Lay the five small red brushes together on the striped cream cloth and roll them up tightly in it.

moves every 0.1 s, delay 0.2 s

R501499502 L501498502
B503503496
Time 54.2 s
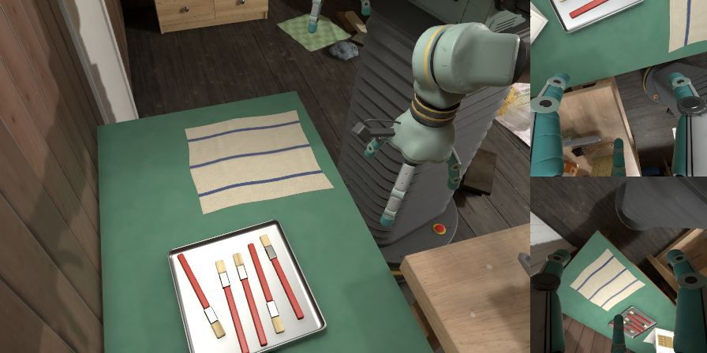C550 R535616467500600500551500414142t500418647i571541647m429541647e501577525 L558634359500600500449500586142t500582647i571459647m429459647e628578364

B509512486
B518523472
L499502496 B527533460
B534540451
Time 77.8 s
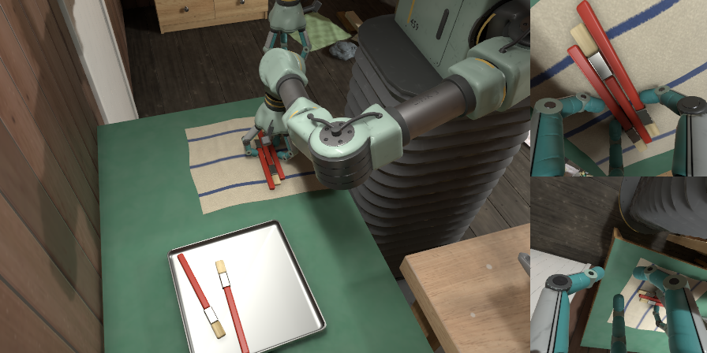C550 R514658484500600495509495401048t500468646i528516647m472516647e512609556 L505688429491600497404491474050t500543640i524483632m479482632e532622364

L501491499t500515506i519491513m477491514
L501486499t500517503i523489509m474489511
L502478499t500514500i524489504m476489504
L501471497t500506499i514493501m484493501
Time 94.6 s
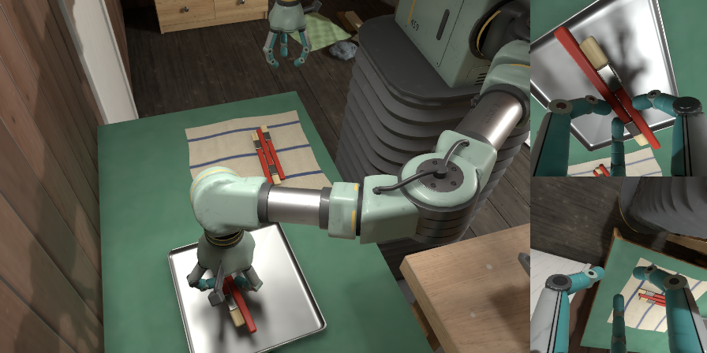C550 R514658483500600495509495401048t500468646i528516647m472516647e512609556 L486676342499600500409499459028t500529633i514489632m484489631e556606330

L515498569500504499500
L515498568500504499500
L515499568501504500500
L514499568501504500500
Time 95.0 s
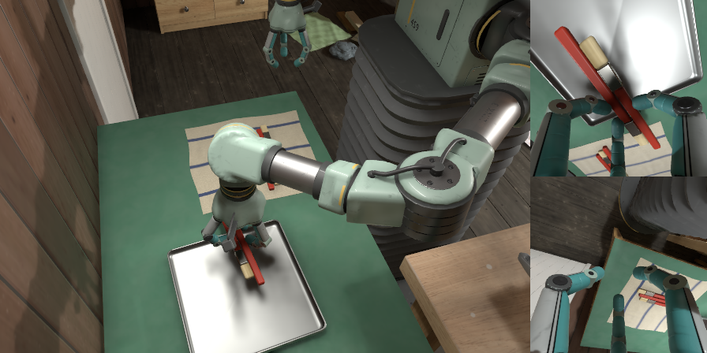C550 R514658484500600495509495401048t500468646i528516647m472516647e512609556 L491675364500600499407499463028t500529633i514489632m484489631e553607333

L514499568501504500500
L514498568
L514499567500503500500
L515499567500504500500
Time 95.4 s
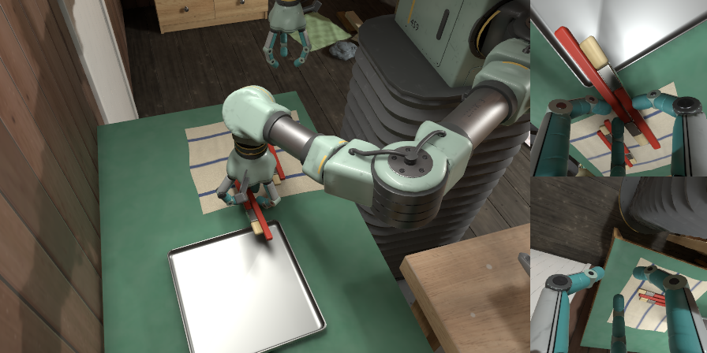C550 R514658484500600495509495401048t500468646i528516647m472516647e512609556 L495675388500600500405499468028t500529633i514489632m484489631e545609340

L515499567500504500500
L515499567501504499500
L514501563501504499500
L511509549
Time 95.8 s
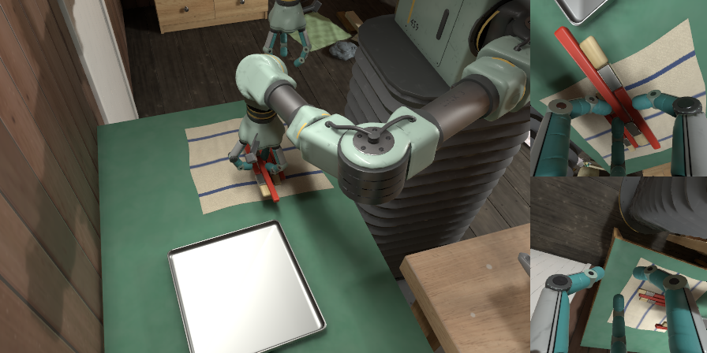C550 R514658484500600495509495401048t500468646i528516647m472516647e512609556 L500675411500600500404499472028t500529633i514489632m484489631e536611353

L508517532
L504524515
L502525505
L502521500500500501500
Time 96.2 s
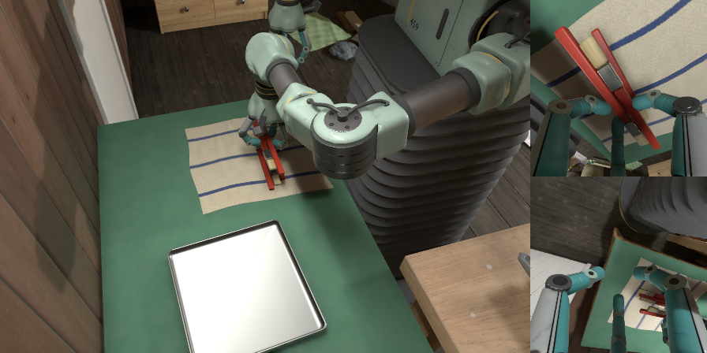C550 R514658484500600495509495401048t500468646i528516647m472516647e512609556 L504679428501600500403501475028t500529633i514489632m484489631e531615363

L501515499
L501508500
hold
hold
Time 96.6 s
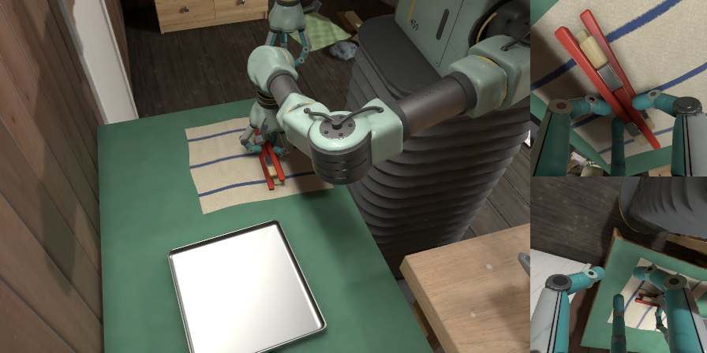C550 R514658484500600495509495401048t500468646i528516647m472516647e512609556 L504687428500600500403500475028t500529633i514489632m484489631e532619364

hold
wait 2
L501498498
hold
L502498498
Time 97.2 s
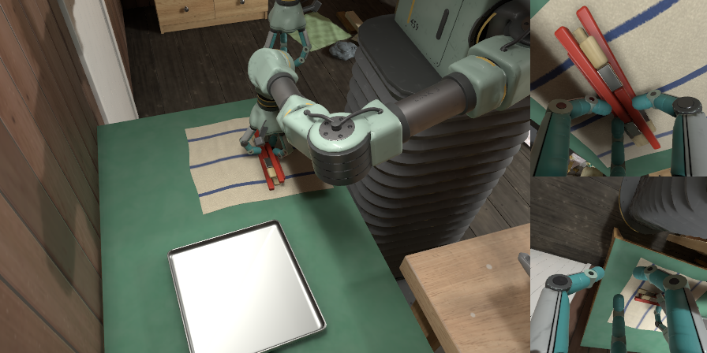C550 R514658484500600495509495401048t500468646i528516647m472516647e512609556 L504687428500600500403500475028t500529633i514489632m484489631e532619364

hold
hold
L501499499
Li501507498
hold
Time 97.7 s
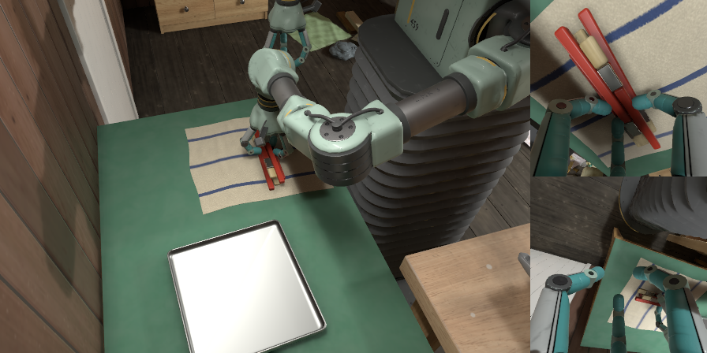C550 R514658484500600495509495401048t500468646i528516647m472516647e512609556 L504687428500600500403500475028t500529633i514489632m484489631e532619364

hold
hold
Lt500491496
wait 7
Li500507499
hold
hold
Li500507498
hold
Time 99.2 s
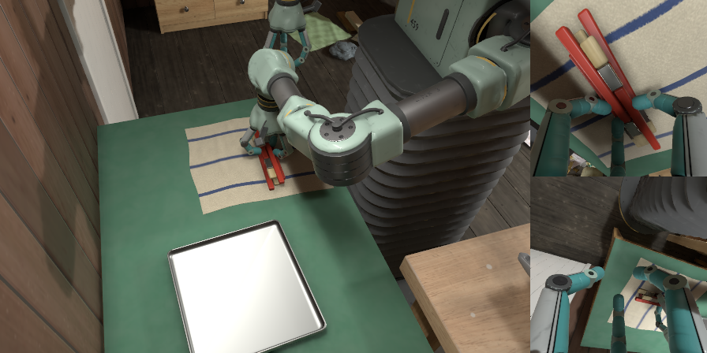C550 R514658484500600495509495401048t500468646i528516647m472516647e512609556 L504687428500600500403500475028t500529633i514489632m484489631e532619364

hold
L501498499t500495497i500503499m500503499
L501497499t500499500i500501500m500501500
L501496499t500501501i501499500m499499500
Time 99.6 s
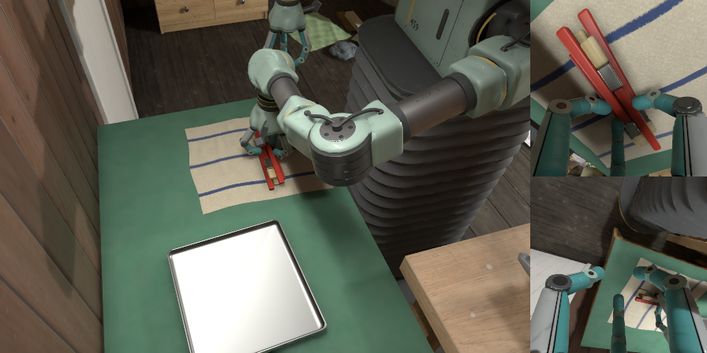C550 R514658484500600495509495401048t500468646i528516647m472516647e512609556 L504687428500600500403500475028t500529633i514489632m484489631e532619364

L501496500t500502504i503499500m497499500
L501495500t500503504i504498500m496498500
L501494500t500506507i509496500m491496500
L502491499t500510510i515493507m487493508
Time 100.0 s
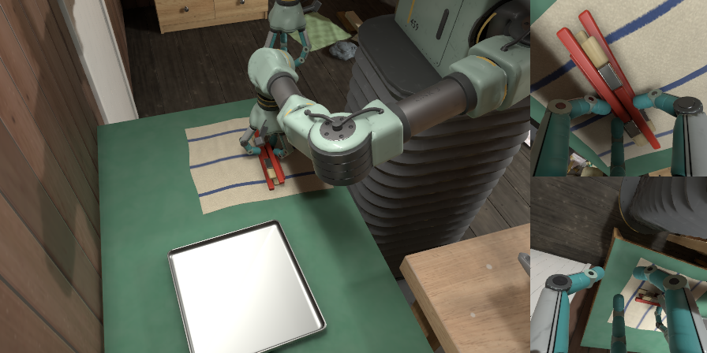C550 R514658484500600495509495401048t500468646i528516647m472516647e512609556 L504686428500600500403500475033t500531636i517488632m482488631e532619364

L502487499t500507506i514494507m488494508
L501478499t500502500
L501470499t500497495
L501468499t500498495m498500500
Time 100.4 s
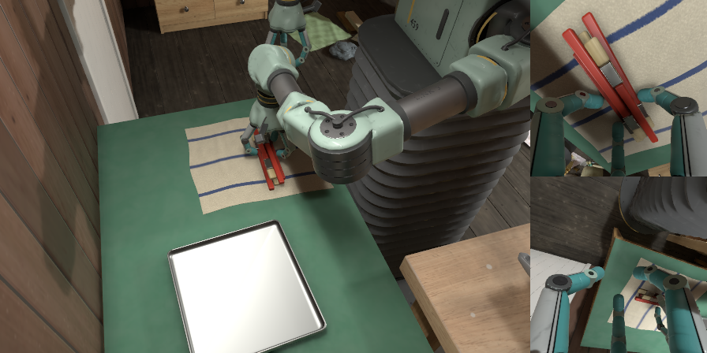C550 R514658484500600495509495401048t500468646i528516647m472516647e512609556 L504682428500600500403500475059t500540644i531481639m469481639e531616363

L502471499i501500500m499500500
L501481500
hold
L501496500
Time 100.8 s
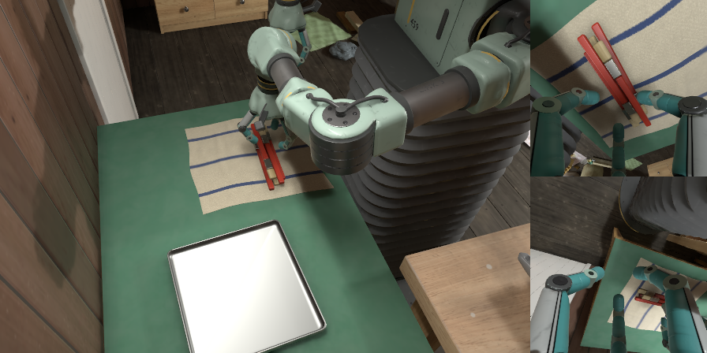C550 R514658484500600495509495401048t500468646i528516647m472516647e512609556 L504673428500600500403500475059t500537639i532481639m468481639e531610363

L501498499
hold
hold
Lt500506504i505497504m495497504
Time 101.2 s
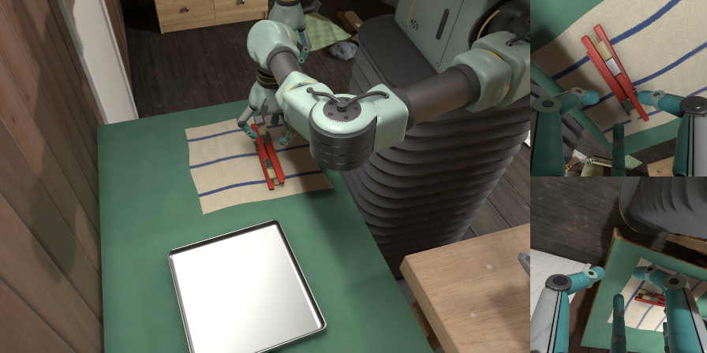C550 R514658484500600495509495401048t500468646i528516647m472516647e512609556 L504672428500600500403500475059t500538639i533481639m468481639e530609363

Lt500520509i517490509m482490509
Lt500533508i529483508m470483508
Lt500535504i528484504m472484504
Lt500522500i523487499m477487499
Lt500510499
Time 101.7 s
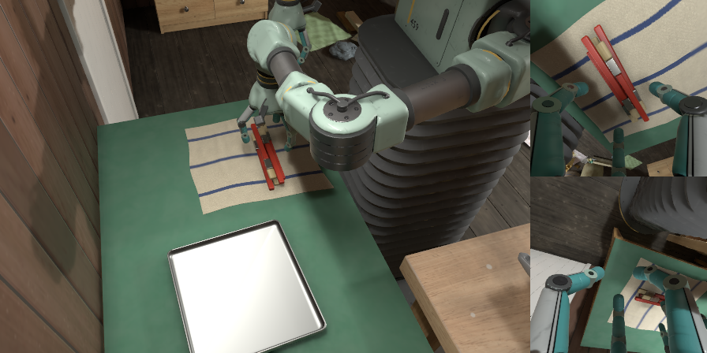C550 R514658484500600495509495401048t500468646i528516647m472516647e512609556 L504672428500600500403500475121t500569648i559466649m441466648e531609363

Lt500505499
hold
hold
R502501496 L504499498500496500500t500495500i496503500m504502500
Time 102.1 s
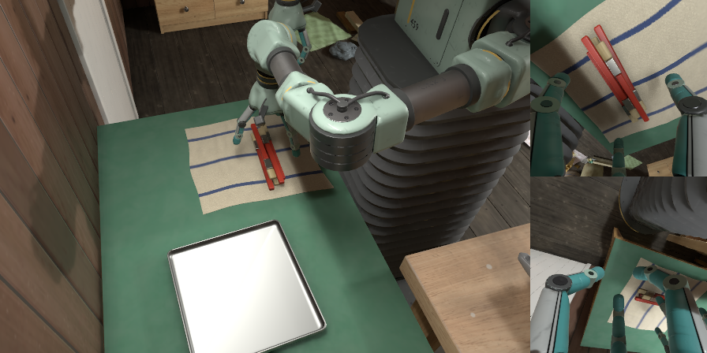C550 R514658484500600495509495401048t500468646i528516647m472516647e512609556 L504672428500600500403500475142t500582647i571458647m429459646e531609363

R503503493 L508499496500490500500t500487500i489507500m511506500
R504505490 L513500492501480500500i490506500
R504505489 L518500489501472499500t500491499i491505499m510505499
R505507486 L522501487501466499500t500494500i491505500m510506500e512519483
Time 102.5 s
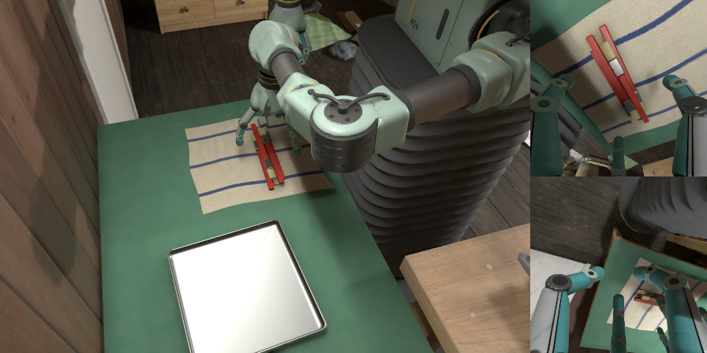C550 R514660482500600495510495401048t500468646i528516647m472516647e511610554 L506672426500600500408500461124t500570647i561465647m439465647e531610361

R506509483 L523501486501463499500t500495500i490506500m510506500
R507511480 L524501486501462500500t500495500i490506500m511507500
R508512478 L524501486501461500500t500494500i490506500m510506500
R508513477 L525501486501461499500t500493500i490506500m510506500
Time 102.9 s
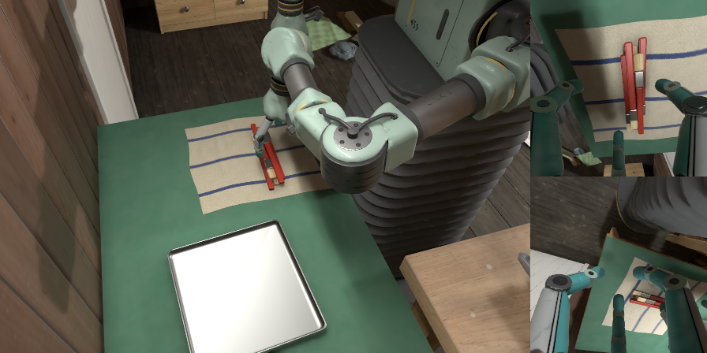C550 R516663476500600495510495401048t500468646i528516647m472516647e508613549 L514673422500600502433501425102t500563647i550471647m451472647e536617355

R508513477 L525501486502461499500t500492500i490506500m511506500
R508513477 L524501486502461499500t500491500i490506500m510506500
R507513477 L524501486501461499500t500491500i490506500m510506500
R507513478 L524501486501461499500t500491500i489506500m510506500
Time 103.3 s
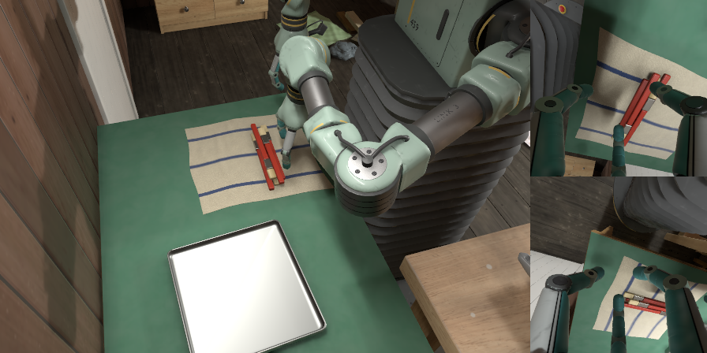C550 R518668469500600495510495401048t500468646i528516647m472516647e505617540 L521674417500600504469503405080t500555647i540477647m462478647e542623349

R507512480 L524501486501462499500t500490500i491505500m504502500
R506509484 L523501487501463500500t500488500i495503500m505502500
R505507487 L522501488501466500500t500488500i497502500m503502500
R504506490 L518500490500472499500t500497499i495502499m504503499
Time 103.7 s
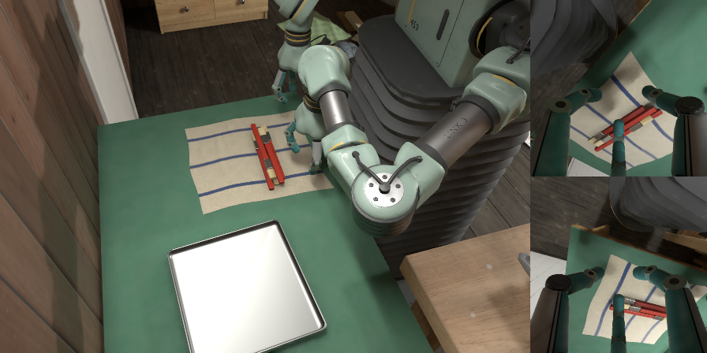C550 R520672462500600495510495401048t500468646i528516647m472516647e503621532 L529674413499600505515505401058t500542647i529483647m469482647e548629344

R504505491 L513500493500480499500t500488497i483509494m517510494
L508499496500488499500t500497499i497502499m503501499
L504499499t500486497i488507495m513507495
Lt500501502i509495503m492495503
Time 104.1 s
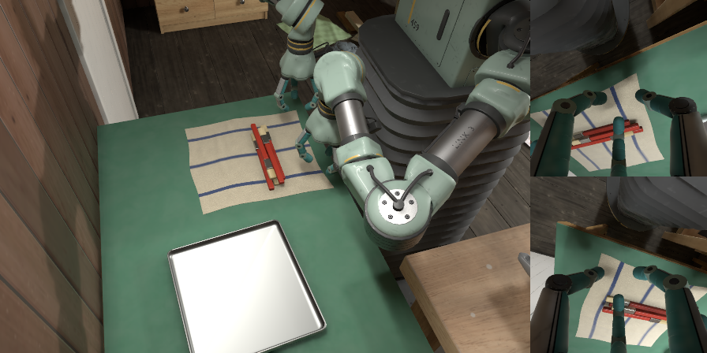C550 R521674458500600495509495401048t500468646i528516647m472516647e503623529 L534675409498600505541505409034t500531645i519489644m481489644e552633341

R501499500
hold
hold
hold
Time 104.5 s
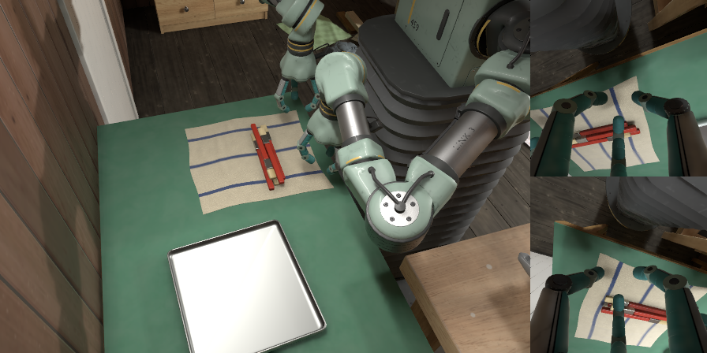C550 R521675458500600495509495401048t500468646i528516647m472516647e503623528 L534675409498600505543505410045t500531647i526485646m474485646e552633341

R501499501 L501499501
hold
L500499501
R501499501 L500499501
hold
L501499501
hold
R500502500 L501502501
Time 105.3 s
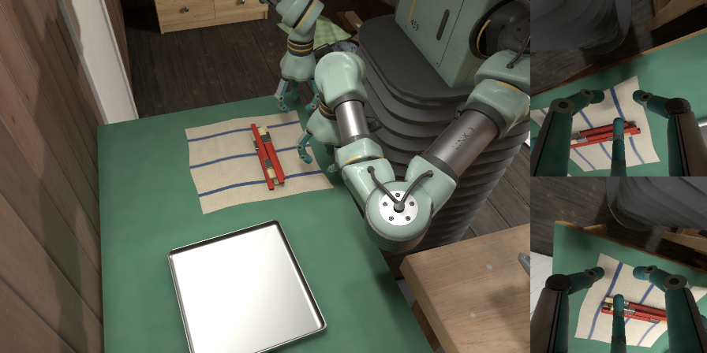C550 R521675458500600495509495401048t500468646i528516647m472516647e503623529 L534675410498600505543505410047t500532647i527484647m473484647e552633342

R500508500500501500500 L501508501500499501500
R500515500500502500500 L500515501500498501500
R499522499500503500500 L500522501500497501500
R499523499500503500500 L500523501
R500519499 L500519501500498500500
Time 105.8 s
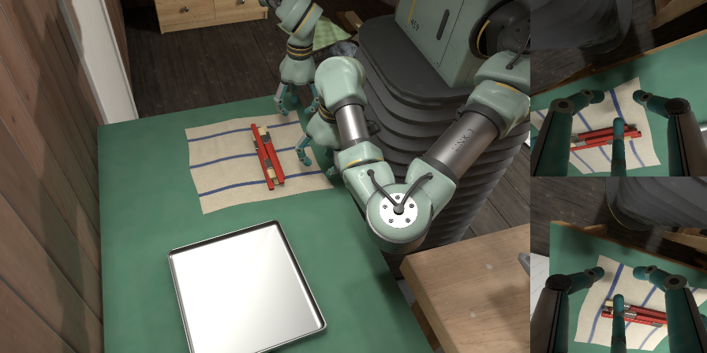C550 R520679458500600495508495400048t500468646i528516647m472516647e504626529 L533679410497600505544505410047t500532647i527484647m473484647e553636342

R501514500 L500514501
R501511500 L501511501
R501508500 L501508501
hold
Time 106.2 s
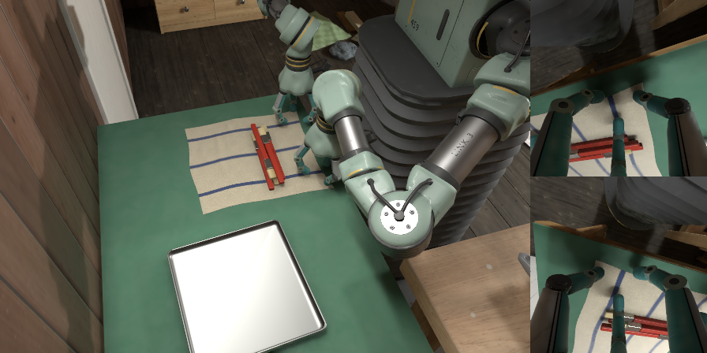C550 R520686458500600495506495400048t500468646i528516647m472516647e505630529 L533686410497600505546505411047t500532647i527484647m473484647e556640342

hold
hold
R501501497t500503501i496498500m504498500 L499501503t500495500i496503500m504503500
R501501494 L498501506
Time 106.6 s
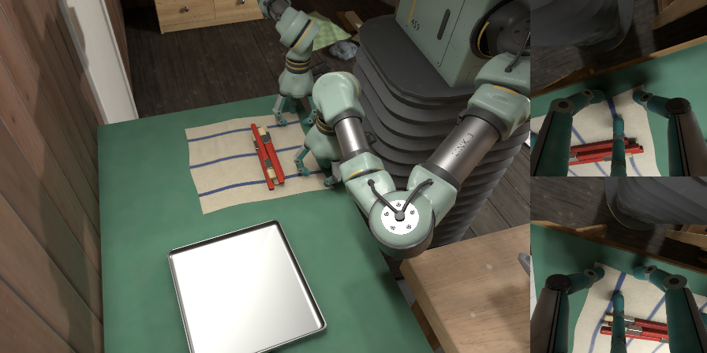C550 R520686458500600495506496400048t500469646i528516647m472516647e505631529 L533686410498600504546505411047t500531646i527484647m473484647e555640342

R502501491t500499500i496497500m504497500 L496501509t500499500i495503500m504503500
R502501489i496497500m504497500 L496501510t500501500i495502500m504502500
R502502489i496497500m504497500 L495501510i495502500m504502500
R501501489t500501500i496498500m504498500 L496501510t500498499i495502500m504502500
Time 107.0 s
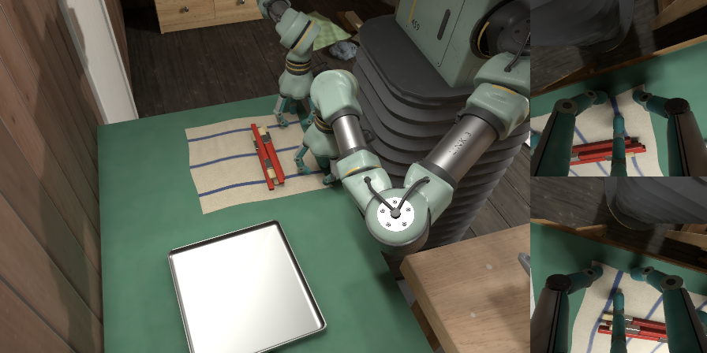C550 R520686455500600496506496400043t500464647i523513647m477513647e505631526 L532686412498600504546504411042t500536647i522487647m478487647e554640344

R501501493t500501500i495498500m505498500 L497501507t500497499i495503500m504502500
Rt500501500i495498500m505498500 Lt500497499i496503500m504502500
Rt500502499i495498500m505498500 Lt500498499i495503500m504502500
Rt500502499i496497500m504497500 L500501502t500498500i495503500m504503500
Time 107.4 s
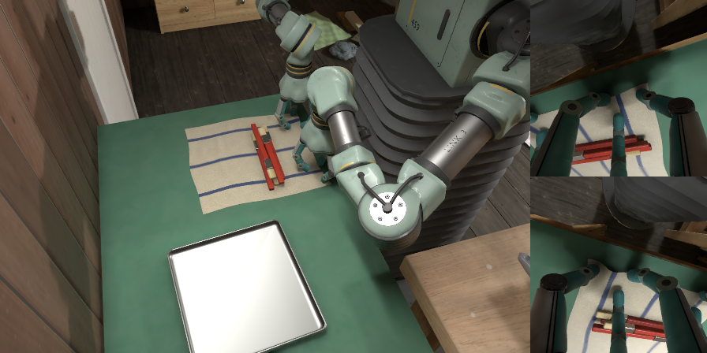C550 R520686454500600496506496400039t500460647i518511647m482511647e504631524 L531686414498600503546504411036t500537647i517490647m482489647e552640346

Rt500502500i496497500m504497500 Lt500499500i495503500m504503500
Rt500501500i496497500m504497500 Li495503500m504503500
Rt500501500i495497500m505497500 Li495503500m505502500
Ri495497500m505497500 Li495503500m505502500
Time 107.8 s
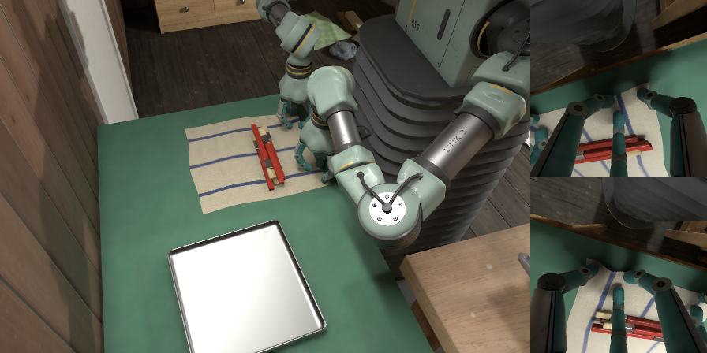C550 R520686453500600496506496400031t500459647i513507647m487507647e504631524 L531686414498600504546504411028t500538647i511494647m487493647e552640346

Rt500501500i495497500m505497500 Li495503500m505502500
Ri495497500m505497500 Li495503500m505503500
Ri495497500m505497500 Li495503500m505503500
Ri495497500m505497500 Li494503499m505503499
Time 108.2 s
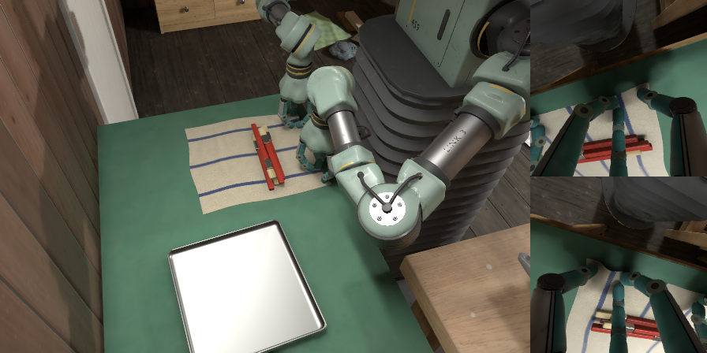C550 R520686453500600496506496400024t500458647i508505647m492505647e504631524 L531686414498600504546504411021t500538647i506496647m491495647e552640346

Rt500501500i494497499m506497499 L500500501i494503499m506503499
R501500499 Lm507503499
Rt500510498i488494492m512494492 L500500501
R501499500t500519495i478488483m522488483 L501499500t500494498i489504494m509504494
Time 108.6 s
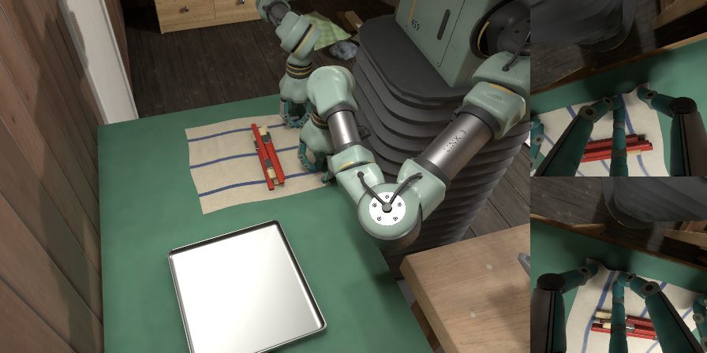C550 R520686453500600496506496400020t500458647i506502648m494502648e504631524 L531686415498600504546505411018t500537647i505499649m493497649e552640346

Rt500525492i471485475m529485475 Lt500485496i479510486m519510487
Rt500518494i470488477m530488477 Lt500478492i470514476m528514477
Rt500510497i470491479 Lt500481493i469513475m530514476
Rm530493480 Lt500488495i471509477m531511477
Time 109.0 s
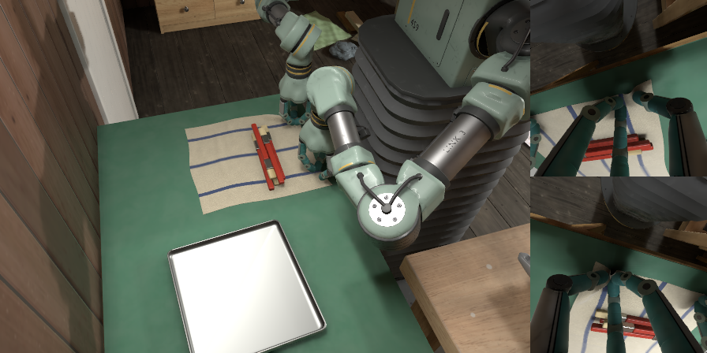C550 R520686453500600495506495400010t500478642i505493645m495493645e504631524 L531686415497600505546505411008t500520642i503508646m494505646e552641346

Rt500508497i470492479 Lm531509478
Rt500509497 Lt500506505i496492501m506494501
Rm530492478 Li500490501m502492501
Rt500510496i469492477 Lt500504504
Lt500499502i495496499m505498499
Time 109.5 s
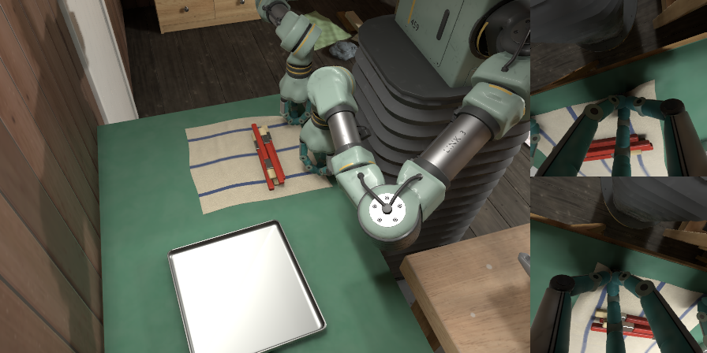C550 R520686453500600495506495400010t500478643i505493646m495493646e504631524 L531686415497600505546505411007t500520644i505506647m494504647e552641346

Lt500496501i493500499m506501499
L501497500t500496500i506493499m494495499
L501493500t500506500i519485498m481488498
L501488500t500512500i524483497m478486498
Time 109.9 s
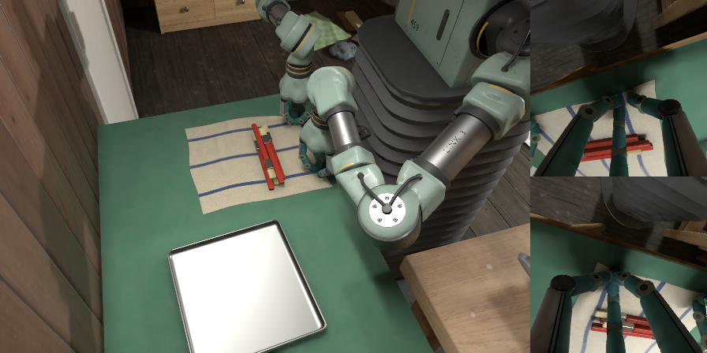C550 R520686453500600495506495400010t500478643i505493646m495493646e504631524 L531686415497600505546505411006t500521647i506500649m494498649e552640346

L502485498i518489499m482490499
L504485496i509495500
L505484492
L506483490m499499500
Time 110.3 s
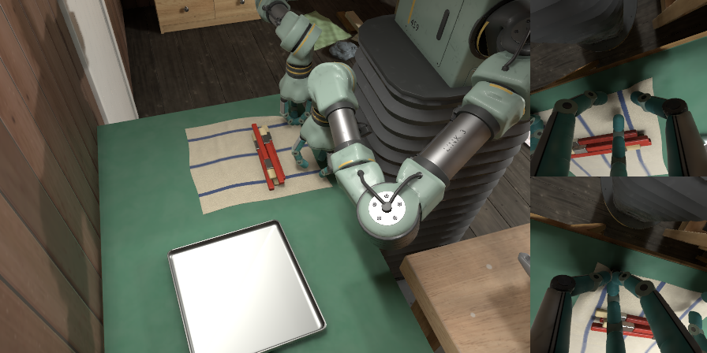C550 R520686453500600495506495400010t500478643i505493646m495493646e504631524 L531682414497600505546505411045t500531647i527484646m474485647e551638345

L506483491
L505486493
L503491496
hold
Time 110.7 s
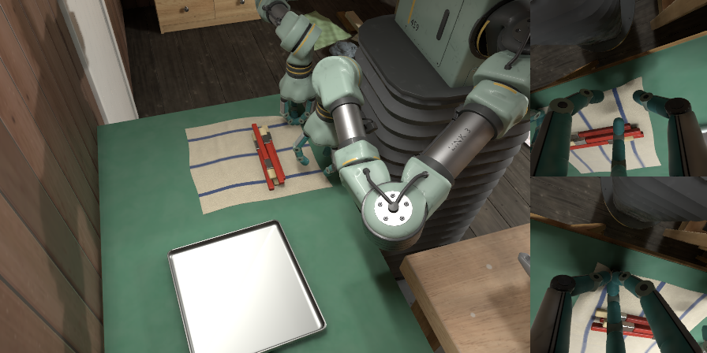C550 R520686453500600495506495400010t500478643i505493646m495493646e504631524 L533677411497600505546505411048t500532647i528484647m472484647e552634343

hold
hold
L501505501500499500500
L500511501
L499518502500498500500
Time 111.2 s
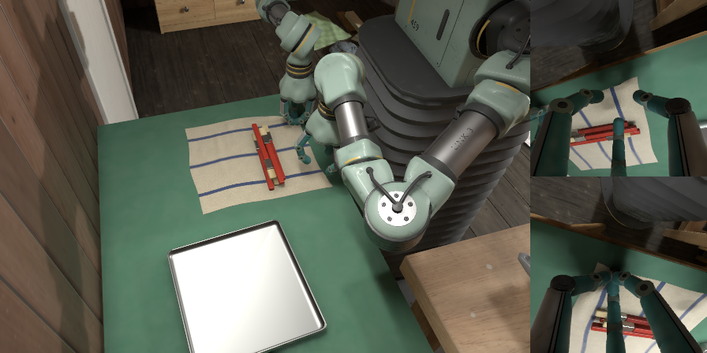C550 R520686453500600495506495400010t500478643i505493646m495493646e504631524 L533676410497600505546505411048t500532647i528484647m472484647e552634342

L498521502500497500500
L499519502
L499515501
L500511501
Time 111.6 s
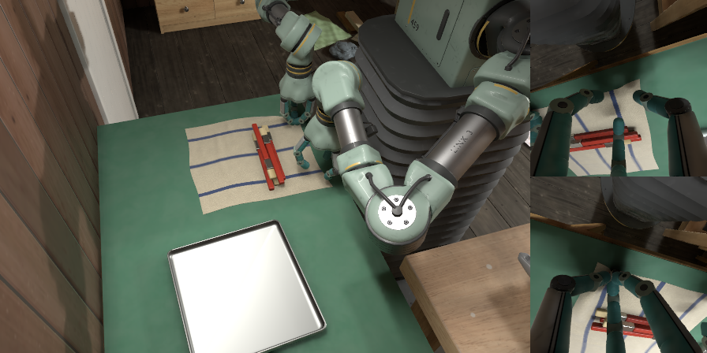C550 R520686453500600495506495400010t500478643i505493646m495493646e504631524 L532682411498600505548505413048t500532647i528484647m472484647e554639343

L501509500
L501506500
hold
hold
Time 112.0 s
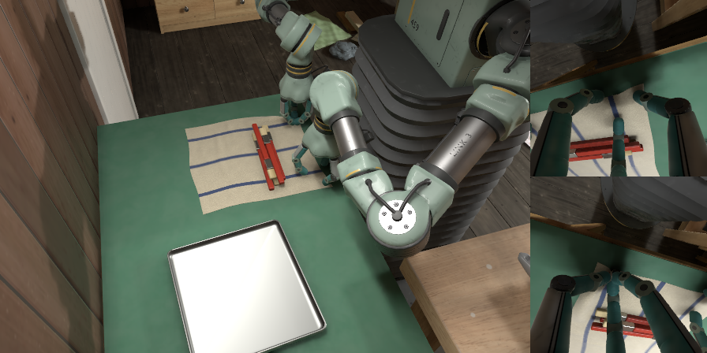C550 R520686453500600495506495400010t500478643i505493646m495493646e504631524 L532686411498600505549505413048t500532646i528484647m472484647e555640343

hold
L499501504t500496501i496503500m504502500
L498500506
L496500509t500501500i496503500m504503500
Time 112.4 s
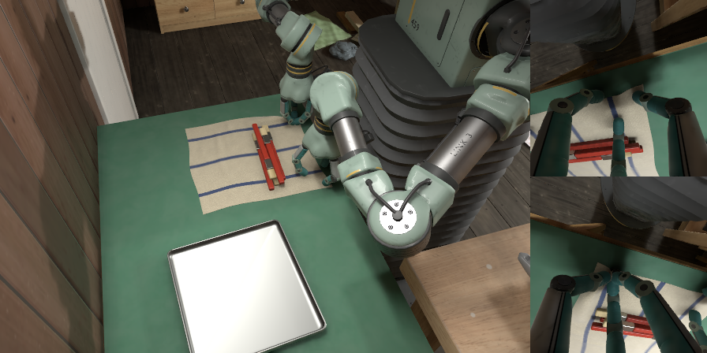C550 R520686453500600495506495400010t500478643i505493646m495493646e504631524 L532686411498600504549505413047t500531646i527484647m473484647e555640343

L495501511i496502500m504503500
L494501512i496502500m504503500
L495501511t500498499i496502500m504502500
Lt500499500i496502500m505502500
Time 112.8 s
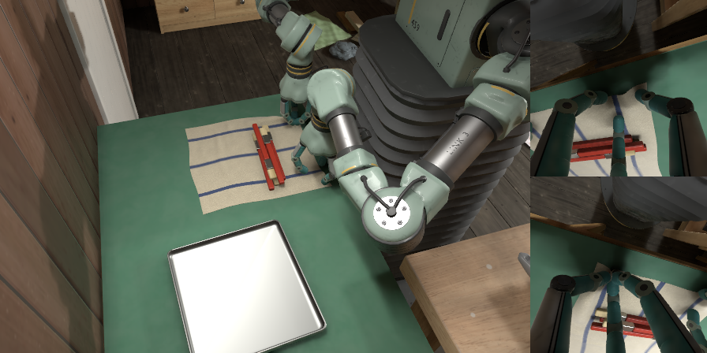C550 R520686453500600495506495400010t500478643i505493646m495493646e504631524 L530686414498600504549504413041t500536647i522488647m479488647e552640346

Li496502500m505502500
Lt500499500i496502500m504502500
Li496502500m504503500
Li496503500m504503500
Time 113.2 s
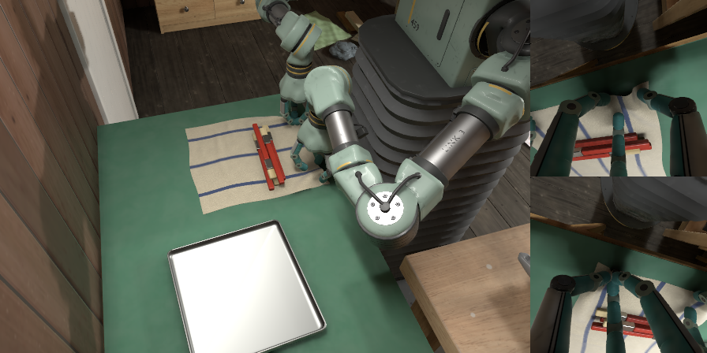C550 R520686453500600495506495400010t500478643i505493646m495493646e504631524 L530686415498600504549504413037t500538647i518490647m483490647e551640347

Li496503500m504503500
Li495503500m505503500
Lt500498500i495502500m505503500
Li495502500m505503500
